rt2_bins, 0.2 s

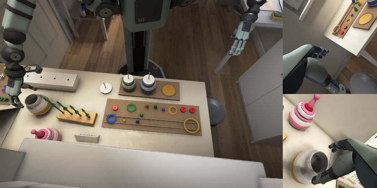R 402 -641 872, 1 -1 -100, 81 -58 1, 79, tips 12 -7 104, 20 85 105, 5 85 105, -8 34 55. L 400 353 960, 1 0 -100, -86 50 -1, 81, tips 13 16 100, 17 -95 102, 4 -96 102, -11 -97 98. Base. Camera 817 -226 1478, -45 14 -88, 25 97 2

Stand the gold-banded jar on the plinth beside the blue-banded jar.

0 128 128 112 128 128 128 6 128 128 128 128 128 128 128 128 128 128 128 128 128 128 128 128 128 128 0 128 128 128 127 129 129 128 128 128 128 128 128 128 128 128
